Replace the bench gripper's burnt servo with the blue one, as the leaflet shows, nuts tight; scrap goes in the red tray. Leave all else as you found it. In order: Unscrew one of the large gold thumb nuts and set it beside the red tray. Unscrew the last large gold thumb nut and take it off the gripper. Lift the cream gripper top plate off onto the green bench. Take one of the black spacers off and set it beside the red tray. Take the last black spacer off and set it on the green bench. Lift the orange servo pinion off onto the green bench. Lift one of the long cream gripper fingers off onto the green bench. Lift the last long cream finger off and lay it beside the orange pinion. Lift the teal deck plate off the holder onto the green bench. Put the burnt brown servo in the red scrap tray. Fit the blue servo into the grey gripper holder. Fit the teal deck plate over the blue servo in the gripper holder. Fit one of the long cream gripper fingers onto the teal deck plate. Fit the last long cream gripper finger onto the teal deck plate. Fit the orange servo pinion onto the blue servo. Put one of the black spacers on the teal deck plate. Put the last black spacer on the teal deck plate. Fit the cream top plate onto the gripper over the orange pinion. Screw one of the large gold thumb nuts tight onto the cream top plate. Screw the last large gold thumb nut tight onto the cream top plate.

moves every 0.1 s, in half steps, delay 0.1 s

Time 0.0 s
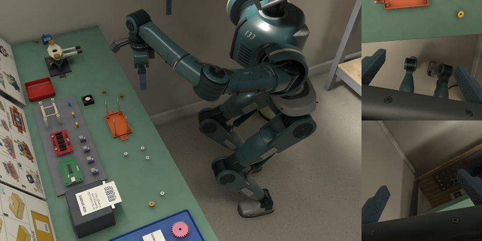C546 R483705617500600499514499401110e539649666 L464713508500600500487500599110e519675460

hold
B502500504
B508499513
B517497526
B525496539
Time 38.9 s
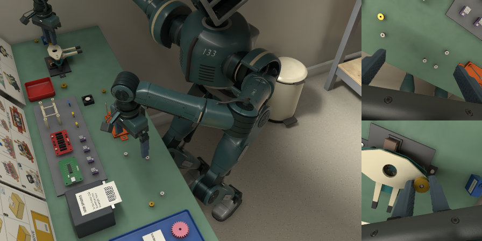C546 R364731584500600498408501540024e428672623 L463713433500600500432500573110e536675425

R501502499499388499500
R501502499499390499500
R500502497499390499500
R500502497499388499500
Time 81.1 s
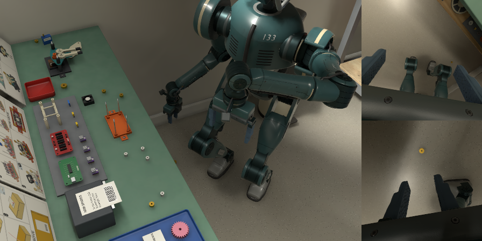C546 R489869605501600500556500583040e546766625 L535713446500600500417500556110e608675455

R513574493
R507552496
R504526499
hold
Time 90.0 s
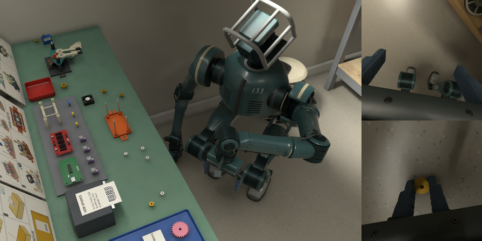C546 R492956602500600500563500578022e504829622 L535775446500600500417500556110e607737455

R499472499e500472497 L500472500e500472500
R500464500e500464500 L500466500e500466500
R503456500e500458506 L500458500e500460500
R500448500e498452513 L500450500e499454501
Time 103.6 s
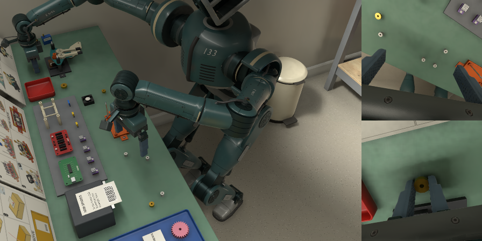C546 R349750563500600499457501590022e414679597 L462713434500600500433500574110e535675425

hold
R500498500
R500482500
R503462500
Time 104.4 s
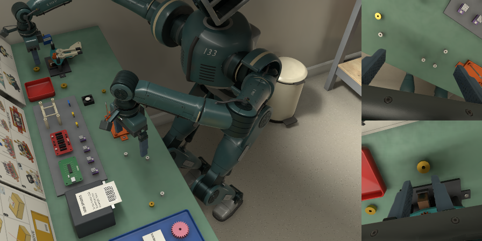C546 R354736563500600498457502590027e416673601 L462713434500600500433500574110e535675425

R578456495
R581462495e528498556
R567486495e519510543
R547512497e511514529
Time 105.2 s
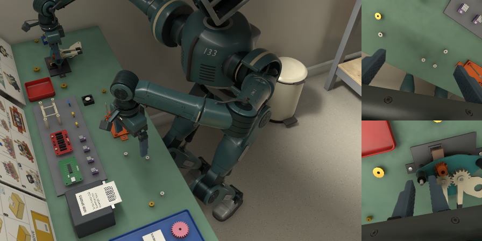C546 R375730561500600499457501590023e425673618 L462713434500600500433500574110e535675425

hold
R499510499
R499522499
R497524500
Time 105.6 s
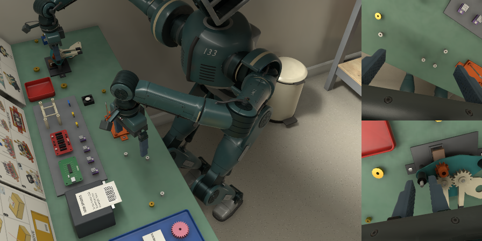C546 R375732561500600499457501590023e424673618 L462713434500600500433500574110e535675425

R500518500
R500508500
R500502500
R500500500500502500486
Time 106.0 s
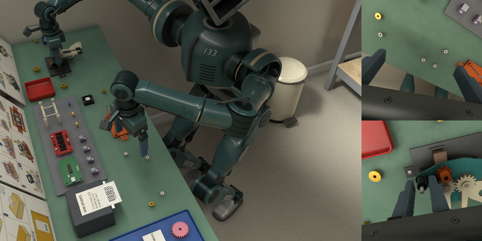C546 R375735561500600499457502590023e424674617 L462713434500600500433500574110e535675425

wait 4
R500500500500500500495
hold
hold
R500478500
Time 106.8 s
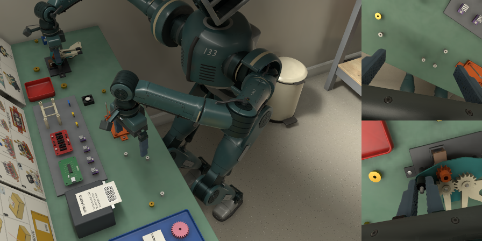C546 R375736561501600499458502591014e424674617 L462713434500600500433500574110e535675425

R500456500
R499444499
R494444497
R479454490501500499500
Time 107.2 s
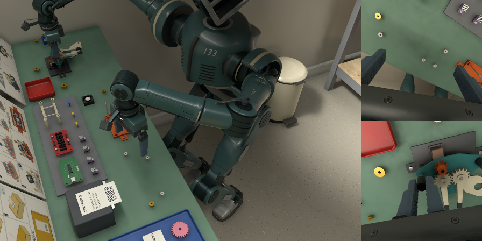C546 R375729561500600498458502591014e425671617 L462713434500600500433500574110e535675425

R462472481
R450518473502498496500
R444558467502498496500
R447582470502500496500
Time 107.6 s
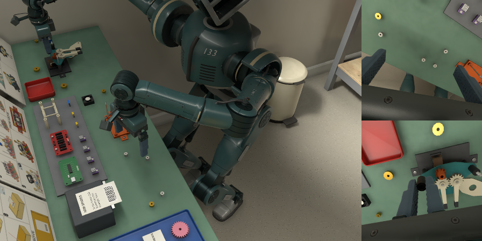C546 R368723557503600499457502590014e422666607 L462713434500600500433500574110e535675425

R457586475500500497500
R472580485
R485570493500500500500
R494550497e489526494
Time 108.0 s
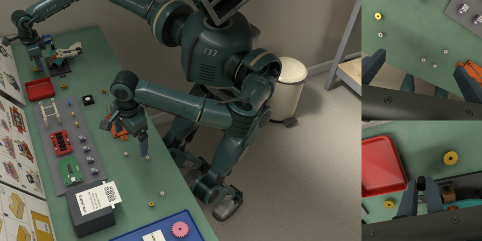C546 R358741552506600500457502590014e415672594 L462713434500600500433500574110e535675425

R500530500
R501514501
hold
hold
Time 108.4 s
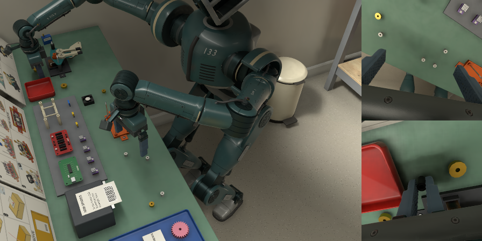C546 R358748552506600500457502590014e414676593 L462713434500600500433500574110e535675425

hold
R500502500500500500510
R500502500500500500509
hold
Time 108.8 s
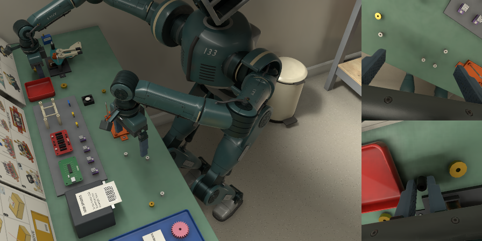C546 R358748552506600500457502590022e414676593 L462713434500600500433500574110e535675425

hold
R499486501
R500460503
R502438514
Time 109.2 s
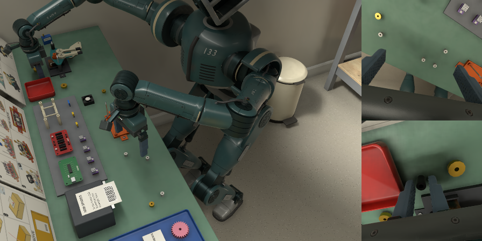C546 R358747552506600500457502590023e414675593 L462713434500600500433500574110e535675425

R506426536
R510432563500500503500
R513450584498500504500
R517466594498500504500
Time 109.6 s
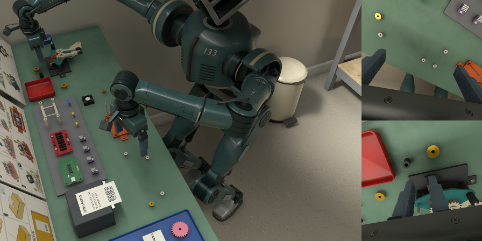C546 R359733559504600500457502590023e418670601 L462713434500600500433500574110e535675425

R519470598500500503500e534526586
R517484585500500503500e529538574
R512508565e523542556
R509522541
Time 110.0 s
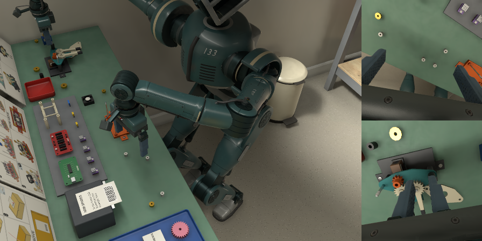C546 R363727581501600498457502590023e425675620 L462713434500600500433500574110e535675425

R504524518
R501516504
hold
hold
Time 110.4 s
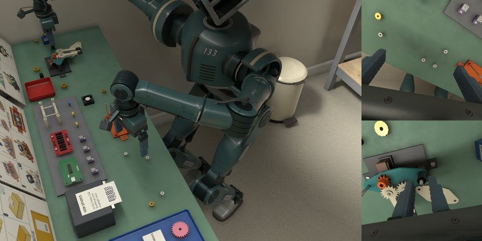C546 R364731585501600499457501590023e427680625 L462713434500600500433500574110e535675425

hold
R499510499499502501500
R499522499
R500524500
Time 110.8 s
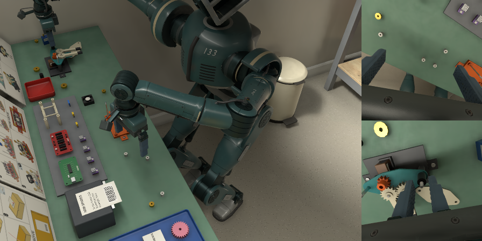C546 R364732584500600498457502590023e427681625 L462713434500600500433500574110e535675425

R500518500
hold
hold
R500500500500500500487
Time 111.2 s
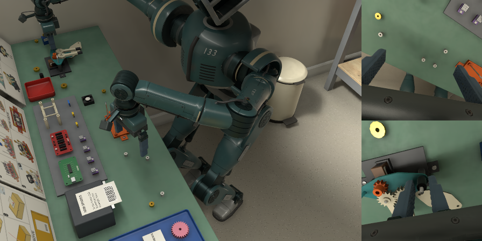C546 R364736584500600498458502591023e427682625 L462713434500600500433500574110e535675425

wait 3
R500500500500500500494
hold
R500500500500500500504
hold
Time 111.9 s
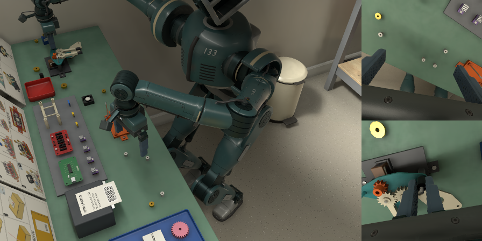C546 R364736584500600498458502591014e427682625 L462713434500600500433500574110e535675425

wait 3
R500478500
R500456500
R500444500
R496444498
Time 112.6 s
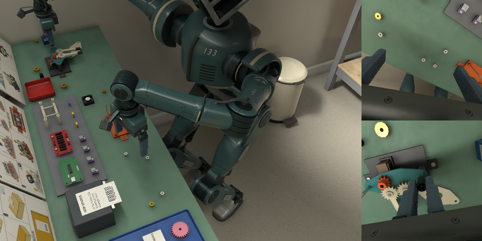C546 R364730584500600498458502591014e427680625 L462713434500600500433500574110e535675425

R479454492501500499500
R461474482502500496500
R448518475502500496500
R444560473503498497500
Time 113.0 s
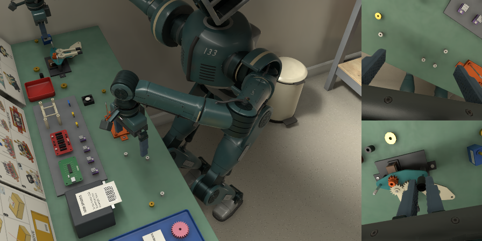C546 R358722582503600499458502591014e424672617 L462713434500600500433500574110e535675425

R447580476503498497500
R455586479500500497500
R471580486
R485568495500500500500
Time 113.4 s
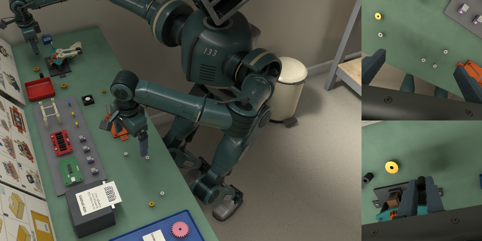C546 R347739577506600500457502590014e415676601 L462713434500600500433500574110e535675425

R494548500
R500528500
R500514500
hold
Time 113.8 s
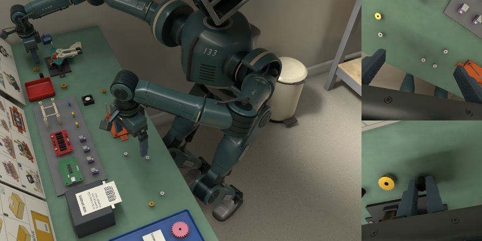C546 R346748576506600500458502591014e413680598 L462713434500600500433500574110e535675425

hold
hold
R501502501500498500510
R501502501500498500509
R500500500500500500500
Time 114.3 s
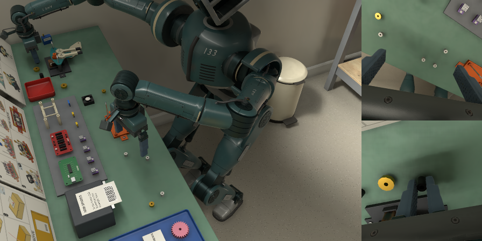C546 R346748577506600500457502590020e413680598 L462713434500600500433500574110e535675425

hold
R500484500
R500458500
R514434495e516474520
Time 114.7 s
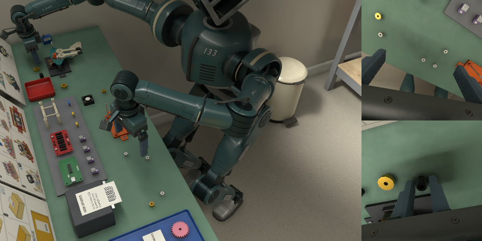C546 R346747577506600500457502590024e413680598 L462713434500600500433500574110e535675425

R537422487500500503500e527464546
R561426480498502504500
R580442474498502504500
R583470471498500504500
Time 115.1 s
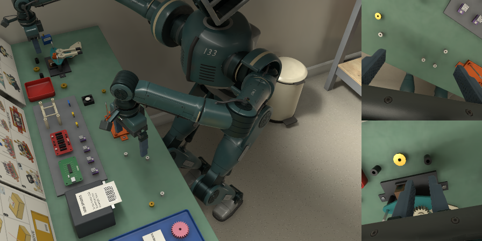C546 R354732574503600500457502590023e419673607 L462713434500600500433500574110e535675425

R570498475497500503500
R549514484499500501500
R523520492
R506518497
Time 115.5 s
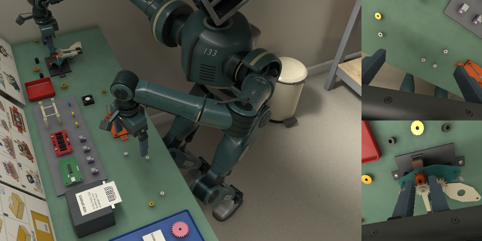C546 R369729569500600499457501590023e425673619 L462713434500600500433500574110e535675425

R500510500
hold
hold
R500512500
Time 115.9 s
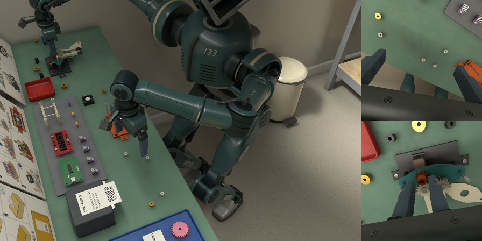C546 R369731568500600499457501590023e425674619 L462713434500600500433500574110e535675425

R501522501497502500500
R501524501
R500518500500500500500
R500510500
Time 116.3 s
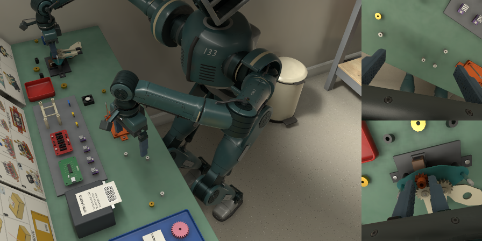C546 R370735569500600497458502591023e425675620 L462713434500600500433500574110e535675425

hold
R500500500
R500500500500500500486
hold
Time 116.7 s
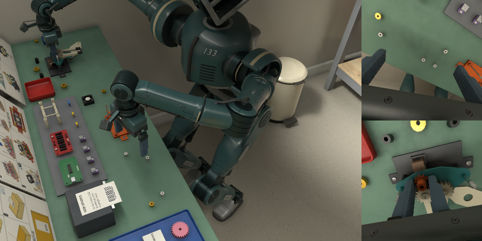C546 R370736569500600498458502591023e425676619 L462713434500600500433500574110e535675425

hold
hold
hold
R500500500500500500495
R500500500500500500504
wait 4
R500476500e501500501
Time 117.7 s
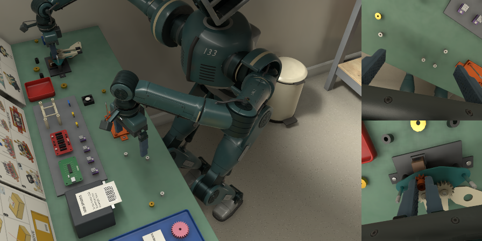C546 R370736569500600498458502591013e425676619 L462713434500600500433500574110e535675425

R507452499
R537450493
R568464488502500496500
R588492485
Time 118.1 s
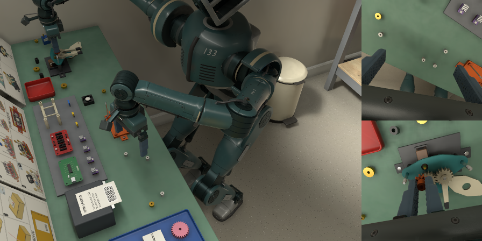C546 R375727568500600498457502590013e426675621 L462713434500600500433500574110e535675425

R598518481502500493500
R601532482e509554530
R601534482503502494500e505556523
R599540483503502494500
